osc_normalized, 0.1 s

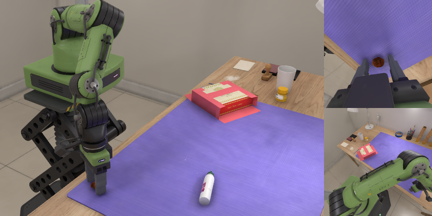R 360 -298 19, 0 0 -100, 89 -45 0, 53. Camera 966 -978 750, -45 76 -48, 85 52 3

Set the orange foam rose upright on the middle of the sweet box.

[0.000, 0.000, 0.000, 0.000, 0.000, 0.000, 0.53]
